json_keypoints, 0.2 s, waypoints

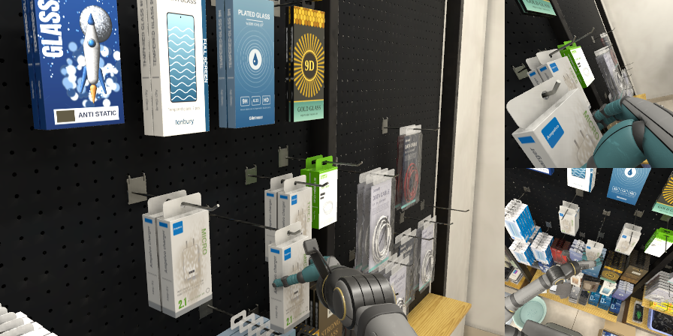R 522 -73 1192, 94 -2 -33, -1 -100 3, 72, tips 12 -5 105, 17 79 106, 3 79 106. Camera 100 545 1510, 63 -76 -18, -77 -64 -2
{"arm": {"points": [408.9, -70.6, 1231.9, 522.7, -27.5, 1190.9, 521.4, -119.0, 1193.5], "thumb": [12.1, -4.9, 104.7], "index": [17.3, 79.2, 105.6], "middle": [3.4, 79.2, 105.6]}}

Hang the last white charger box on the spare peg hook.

{"arm": {"points": [397.2, -70.6, 1233.1, 510.9, -35.4, 1192.0, 509.7, -111.7, 1194.2], "thumb": [13.6, 30.6, 105.5], "index": [16.9, 56.4, 105.0], "middle": [3.6, 65.3, 104.4]}}
